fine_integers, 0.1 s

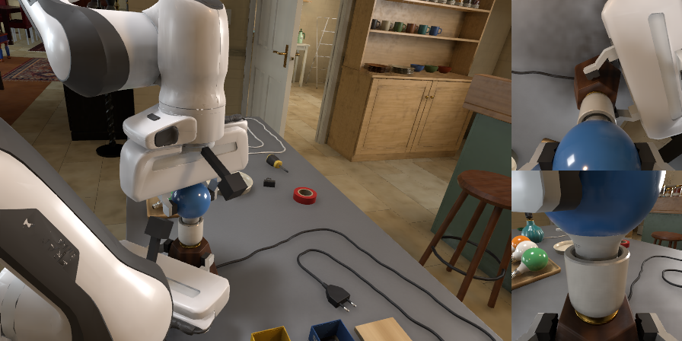R 614 -57 75, 51 86 0, 86 -51 0, 62. L 621 -45 171, 0 0 -100, -82 -58 0, 59. Camera 629 -494 441, 18 89 -43, 98 -15 10
61440,-5683,7507,-15905,-9062,-15914,6219,62122,-4521,17057,27882,-14465,-26,5881

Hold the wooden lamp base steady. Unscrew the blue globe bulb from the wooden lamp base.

61402,-5665,7505,-15981,-9007,-16003,5219,62149,-4412,17057,30511,-7453,-21,5392
